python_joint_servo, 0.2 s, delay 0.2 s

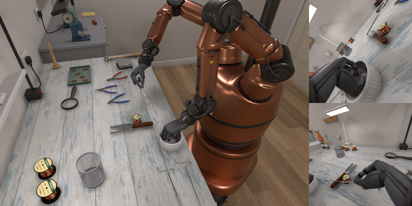R joints 46 57 49 112 28 -1 -39, 516 -49 122, -10 80 -59, 100 7 -7, 0, tips 13 36 104, 14 44 105, 5 37 56, -8 35 49. L joints -22 52 -39 134 -8 -46 15, 454 210 21, 14 1 -99, -98 -11 -14, 1, tips 15 -30 90, 16 -49 91, 5 -36 62, -8 -33 54. Torso joints 54. Camera 648 746 683, -19 -75 -64, -97 24 0
right.servo_j([0.803, 0.988, 0.856, 1.959, 0.483, -0.011, -0.686])
right.gripper.move(0.000)
right.move_thumb(0.013, 0.036, 0.104)
right.move_index(0.014, 0.044, 0.105)
right.move_middle(0.005, 0.037, 0.056)
right.move_ring(-0.008, 0.035, 0.049)
left.servo_j([-0.389, 0.913, -0.684, 2.330, -0.137, -0.800, 0.256])
left.gripper.move(0.001)
left.move_thumb(0.015, -0.030, 0.090)
left.move_index(0.016, -0.049, 0.091)
left.move_middle(0.005, -0.036, 0.062)
left.move_ring(-0.008, -0.033, 0.054)
torso.move(0.054)

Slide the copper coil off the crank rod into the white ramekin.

right.move_thumb(0.014, 0.040, 0.102)
right.move_index(0.014, 0.039, 0.103)
right.move_ring(-0.008, 0.034, 0.050)
left.servo_j([-0.403, 0.889, -0.690, 2.340, -0.136, -0.784, 0.249])
left.gripper.move(0.013)
left.move_thumb(0.014, -0.020, 0.091)
left.move_index(0.013, -0.058, 0.092)
left.move_ring(-0.008, -0.034, 0.055)
